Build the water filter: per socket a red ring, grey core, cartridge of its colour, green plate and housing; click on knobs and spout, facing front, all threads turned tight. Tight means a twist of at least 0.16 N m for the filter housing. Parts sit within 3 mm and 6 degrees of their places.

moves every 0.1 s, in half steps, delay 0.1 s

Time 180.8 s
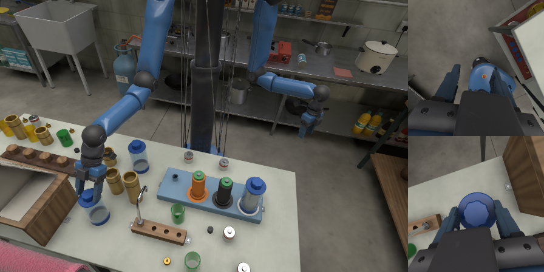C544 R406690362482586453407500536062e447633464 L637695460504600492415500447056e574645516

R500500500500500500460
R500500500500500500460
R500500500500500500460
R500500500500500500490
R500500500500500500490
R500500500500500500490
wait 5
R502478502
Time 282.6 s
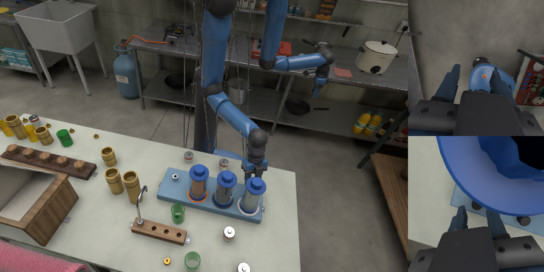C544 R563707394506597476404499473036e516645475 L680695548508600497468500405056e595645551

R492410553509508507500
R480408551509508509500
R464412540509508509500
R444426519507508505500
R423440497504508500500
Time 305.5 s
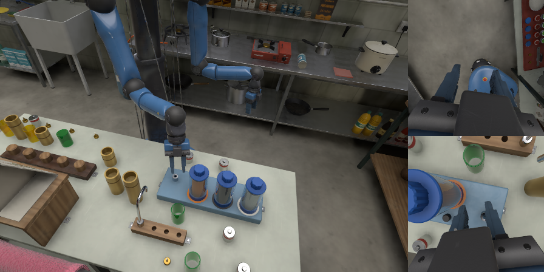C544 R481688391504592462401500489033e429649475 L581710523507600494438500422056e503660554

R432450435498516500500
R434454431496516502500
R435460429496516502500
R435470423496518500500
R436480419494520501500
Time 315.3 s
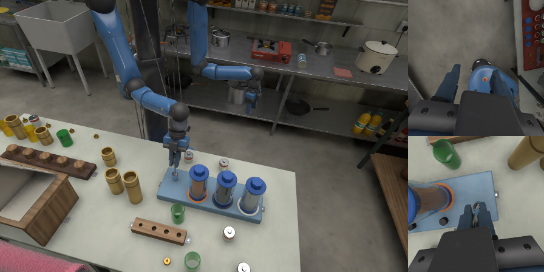C544 R479692403491593464403500523013e429651481 L581710523507600494438500422056e503660554

hold
R498502502
hold
hold
hold
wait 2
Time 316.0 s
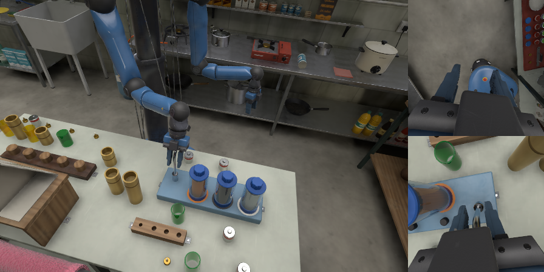C544 R480692403491592463403500523032e429651481 L581710523507600494438500422056e503660554

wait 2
R500484500
R500464500
R500440500
R498424500
R498412500
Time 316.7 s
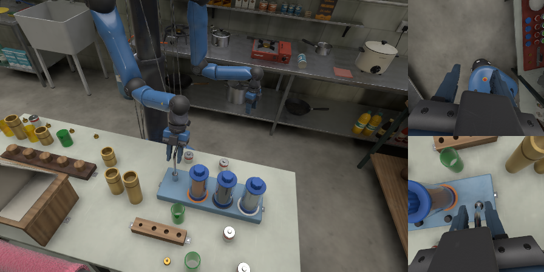C544 R479682403491592463403500523032e430651480 L581710523507600494438500422056e503660554

R500410498496502502500
R500420496481500506500
R499432492461500511500
R497444490451500512500
R497448490451500512500
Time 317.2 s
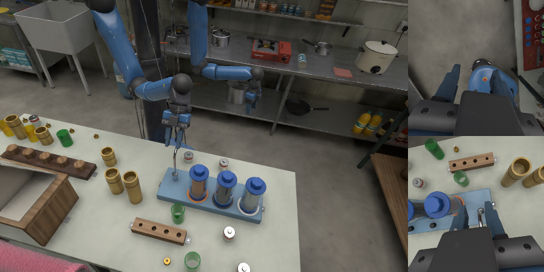C544 R479661401487583445403500523032e434649479 L581710523507600495438500422056e503660554

R497458494465500508500
R500470496480500504500
R500486496492500503500
hold
hold
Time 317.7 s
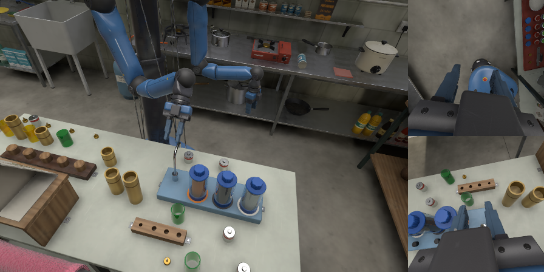C544 R479652400483568428403500523032e433651485 L581710523507600494438500422056e503660554

R500500502
hold
hold
hold
hold
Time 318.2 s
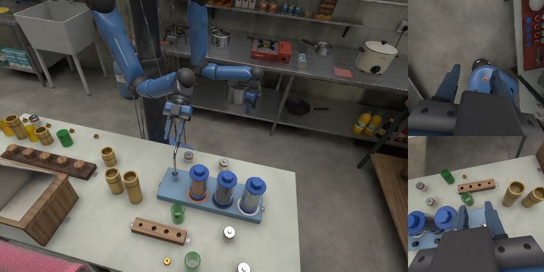C544 R479652400483568428403500523032e433651485 L581710523507600494438500422056e503660554

hold
hold
hold
hold
hold
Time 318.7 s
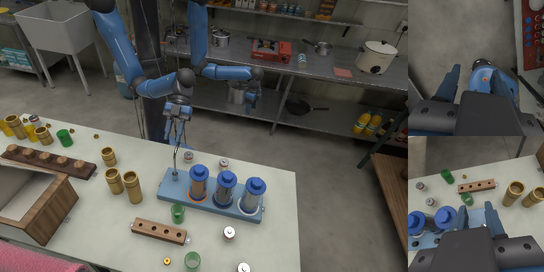C544 R479652400483568428403500523032e433651485 L581710523507600494438500422056e503660554

done
